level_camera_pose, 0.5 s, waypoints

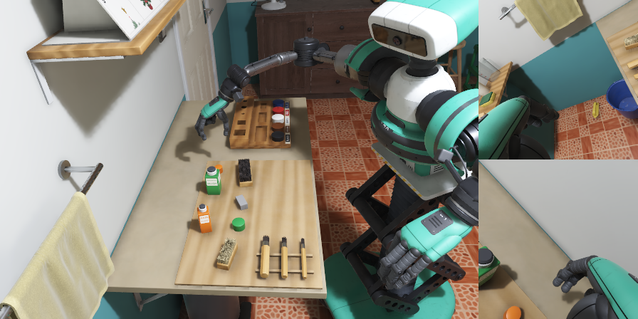R -140 699 1147, 1 100 -1, -99 1 -16, 60, tips 15 9 125, 24 85 125, 6 85 126, -10 40 66, -21 39 60. L 273 594 467, 0 100 1, 97 0 24, 96, tips 15 12 123, 21 -101 126, 4 -106 126, -12 -107 122, -28 -104 102. Base. Camera 857, -5 58 81, 100 8 0
R465675537501600499401501484060t500500500i500500500m500500500r500500500l500500500 L568649367500600501597500524096t500500500i500500500m500500500r500500500l500500500 B500500500

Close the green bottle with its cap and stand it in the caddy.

R466673533501600499401501486054t500504500i500495500m500495500 Lt500499500i500496498
